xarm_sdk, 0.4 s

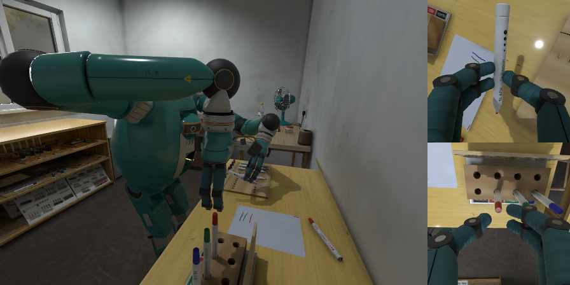R 396 -433 202, 0 -3 -100, 8 -100 3, 19, tips 0 -18 145, 12 18 146, -12 18 147. L 417 -105 99, -25 -51 -83, -37 84 -40, 7, tips 0 13 145, 12 -12 146, -12 -12 146. Base. Camera 501 -767 428, -30 91 -28, 95 32 1
right.set_servo_cartesian([396.0, -433.1, 202.5, 178.2, 0.3, 4.8])
right.set_gripper_position(125)
right.move_thumb(0.0, -18.0, 145.1)
right.move_index(11.5, 17.5, 146.4)
right.move_middle(-11.5, 17.7, 146.8)
left.set_servo_cartesian([417.2, -105.0, 98.5, -154.1, -23.3, -167.0])
left.set_gripper_position(50)
left.move_thumb(0.0, 12.6, 144.7)
left.move_index(11.5, -11.9, 146.0)
left.move_middle(-11.5, -11.8, 145.9)
base.move(0.0, 0.0, 0.0)

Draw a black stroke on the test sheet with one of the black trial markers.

right.set_servo_cartesian([395.9, -433.1, 202.2, 178.2, 0.4, 4.8])
right.set_gripper_position(126)
right.move_thumb(0.0, -18.1, 145.1)
right.move_index(11.5, 17.7, 146.4)
right.move_middle(-11.5, 18.2, 146.7)
left.set_servo_cartesian([420.5, -155.1, 93.8, -142.1, -35.2, -164.5])
left.set_gripper_position(0)
left.move_thumb(0.0, -11.3, 131.7)
left.move_index(11.5, 6.3, 137.6)
left.move_middle(-11.5, 6.3, 137.6)
